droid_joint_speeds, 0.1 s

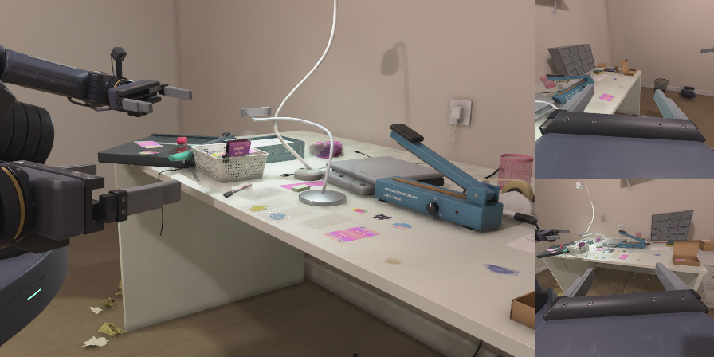R joints 12 19 -6 130 84 70 27, 401 -87 985, 37 93 -7, 93 -37 -2, 110. L joints -26 -57 -84 101 22 71 66, 206 526 1005, 92 -38 -7, -39 -91 -15, 110. Torso joints 428. Camera 651 -592 1120, -19 95 -23, 98 20 0

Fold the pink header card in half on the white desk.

[0.03, -0.02, -0.02, 0.01, -0.04, 0.03, 0.01, 0.00, -0.37, 0.16, -0.15, -0.06, -0.07, -0.22, 0.03, 0.03, 0.000]
